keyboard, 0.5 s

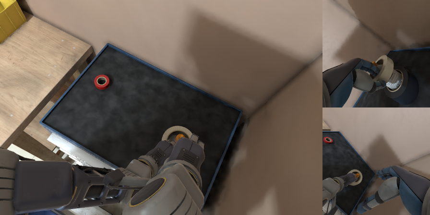R 68 456 92, 0 100 0, 48 0 88, 81, tips 13 -10 103, 18 89 104, 3 90 105, -11 90 102. L 87 726 180, 26 91 31, -64 41 -66, 14, tips 13 -25 105, 20 -51 105, 5 -51 106, -8 -36 46. Camera 850, 8 90 42, 100 -8 0

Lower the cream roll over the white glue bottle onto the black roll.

L> f47 x13
